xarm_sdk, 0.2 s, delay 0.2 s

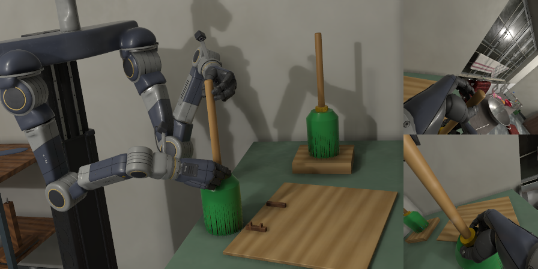R 468 110 969, -19 85 -50, 97 23 2, 30, tips 17 16 125, 15 78 126, 6 44 74, -10 40 66, -21 39 60. L 466 120 1191, 25 -90 -35, -96 -27 0, 16, tips 16 -31 124, 25 -62 125, 6 -63 125, -10 -43 56, -22 -42 51. Base. Camera 1451 -879 1491, -69 67 -28, 71 69 -11
right.set_servo_cartesian([468.4, 110.1, 969.3, 177.5, -60.0, 105.5])
right.set_gripper_position(264)
right.move_thumb(17.0, 15.9, 124.6)
right.move_index(14.9, 78.0, 125.5)
right.move_middle(6.2, 43.6, 74.3)
right.move_ring(-9.7, 40.1, 66.2)
right.move_little(-21.4, 39.4, 59.6)
left.set_servo_cartesian([466.4, 119.8, 1191.1, 179.6, -69.7, -73.8])
left.set_gripper_position(144)
left.move_thumb(15.8, -31.0, 123.9)
left.move_index(24.7, -61.9, 125.3)
left.move_middle(6.2, -62.6, 124.7)
left.move_ring(-10.1, -42.5, 56.0)
left.move_little(-22.1, -41.8, 50.7)
base.move(0.0, 0.0, 0.0)

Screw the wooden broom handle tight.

right.set_servo_cartesian([467.6, 109.7, 950.5, 180.0, -58.5, 103.4])
right.set_gripper_position(282)
right.move_thumb(0.0, 14.9, 122.6)
right.move_index(11.9, 79.9, 125.5)
right.move_middle(6.1, 43.2, 74.3)
right.move_ring(-9.8, 39.5, 66.2)
right.move_little(-21.3, 39.4, 59.7)
left.set_servo_cartesian([471.4, 119.8, 1190.6, 180.3, -70.0, -110.8])
left.set_gripper_position(15)
left.move_thumb(18.1, -60.2, 111.1)
left.move_index(21.4, -44.9, 118.6)
left.move_middle(5.4, -48.6, 118.4)
left.move_ring(-10.2, -42.8, 55.8)
left.move_little(-21.4, -41.8, 51.3)
base.move(0.1, 0.1, 0.0)
